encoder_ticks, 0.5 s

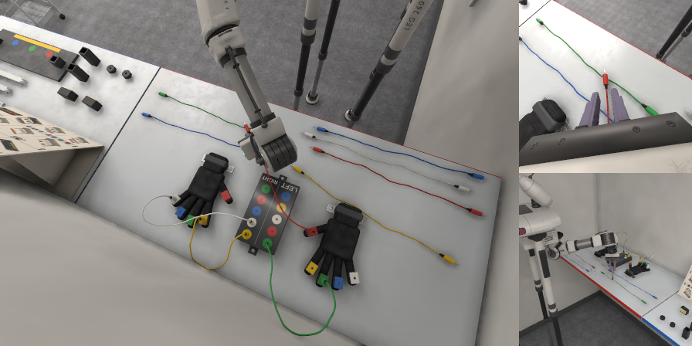R joints 44 107 -115 108 99 -102 -1, 640 -93 909, -33 -56 -76, -86 51 0, 21. Torso joints 675. Base. Camera 873 119 1534, -21 -21 -95, -50 86 -7
2546,3265,735,3274,3173,887,2033,21,675,0,0,2048

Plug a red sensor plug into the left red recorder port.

2544,3234,672,3245,3165,850,2059,21,675,0,0,2048
